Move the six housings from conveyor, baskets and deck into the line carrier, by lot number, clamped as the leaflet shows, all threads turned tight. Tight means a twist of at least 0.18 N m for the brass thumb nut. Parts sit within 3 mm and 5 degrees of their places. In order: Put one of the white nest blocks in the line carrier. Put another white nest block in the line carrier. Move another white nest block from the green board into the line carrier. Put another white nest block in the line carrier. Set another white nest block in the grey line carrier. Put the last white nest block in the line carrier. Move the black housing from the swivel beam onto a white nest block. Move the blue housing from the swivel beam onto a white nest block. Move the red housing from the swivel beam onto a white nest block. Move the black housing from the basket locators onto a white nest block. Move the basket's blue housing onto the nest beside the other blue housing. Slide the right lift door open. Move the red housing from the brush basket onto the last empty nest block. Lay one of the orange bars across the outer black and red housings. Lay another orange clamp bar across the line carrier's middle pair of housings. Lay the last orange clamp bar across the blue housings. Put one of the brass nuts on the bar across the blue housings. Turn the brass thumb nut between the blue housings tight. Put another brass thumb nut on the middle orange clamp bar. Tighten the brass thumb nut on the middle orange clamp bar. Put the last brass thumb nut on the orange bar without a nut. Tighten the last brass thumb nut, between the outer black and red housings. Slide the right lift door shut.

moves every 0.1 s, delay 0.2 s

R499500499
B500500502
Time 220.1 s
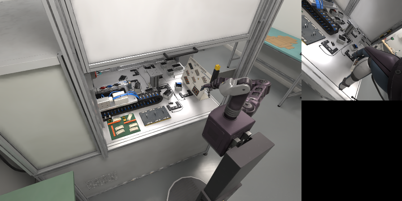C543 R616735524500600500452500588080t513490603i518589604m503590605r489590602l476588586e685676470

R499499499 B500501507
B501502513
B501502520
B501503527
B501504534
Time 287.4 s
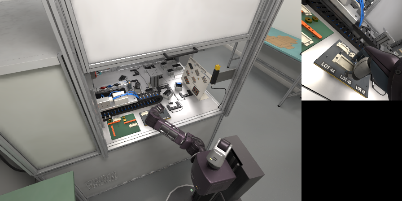C543 R512786509499600497464503593014t512521604i513558605m505538553r491534548l482534544e507710433

R550505524501500502500
R545512521502500502500
R537521517502500502500
R525525511
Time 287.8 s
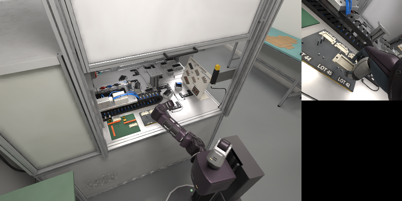C543 R529788519496600497464502593014t513521604i513558605m505538553r492535547l482535543e514713444

R512524504e515512516
R503518500e509507509
R500511498
hold
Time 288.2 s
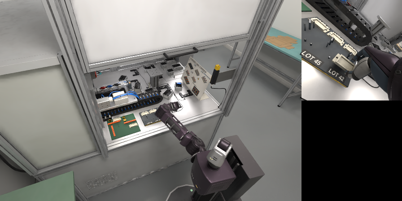C543 R538798523495600498464500593014t513521604i513558605m505538553r492535547l482535543e523719454

R500501499
R500500499
hold
hold
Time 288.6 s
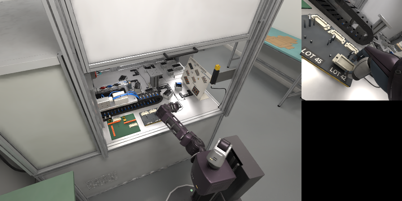C543 R538799523495600498464500593014t513521604i513558605m505538553r492535547l482535543e523720454

hold
hold
hold
R499499499
hold
R499499498
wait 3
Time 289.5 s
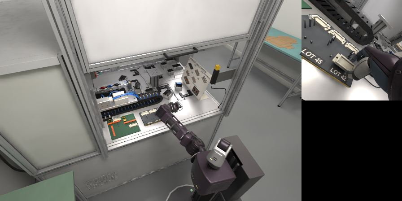C543 R538799523495600498464500593014t513521604i513558605m505538553r492535547l482535543e523720454

R500500500500499500500
R500502501500498501500
R501504502500498501500
R501505501
R500505499
R500504498
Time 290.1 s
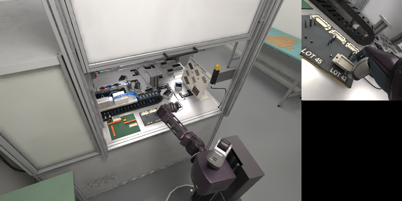C543 R538801523494600498462500593014t513521604i513558605m505538553r492535547l482535543e524721455

R500504498
R500504499
R500504499
hold
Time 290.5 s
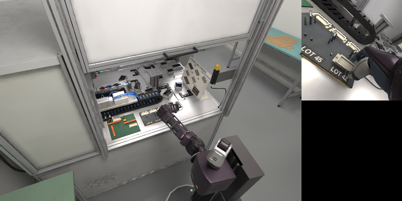C543 R538802523494600498462500592014t513521604i513559605m505538553r492535547l482535543e525722456

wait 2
Rt501508498i501491498r500501500
Rt500501500i500498500r500501500
Rt500498500i500502500r500499500
Rt500496500i500504500r500499500
Rt500496500i500505500
Rt500496500
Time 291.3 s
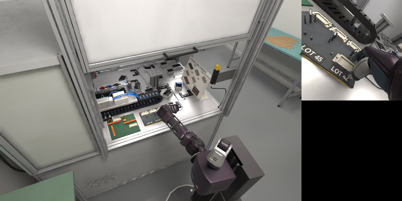C543 R538803523494600498462499593016t513520604i513560605m505538553r492535547l482535543e525722456

hold
Rt500497500i500503500
Rt500497500i500503500
Ri500503500
R500496499
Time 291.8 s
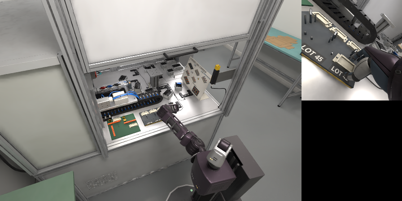C543 R538803523494600498462500593022t513516604i513564605m505538553r492534547l482535543e525722456

R500486499
R498474498i500500501m500499503r500500502l500500501
R492465496i500499500m500500505r500501504l500499503
R482463492m500500505r500499505l501498504
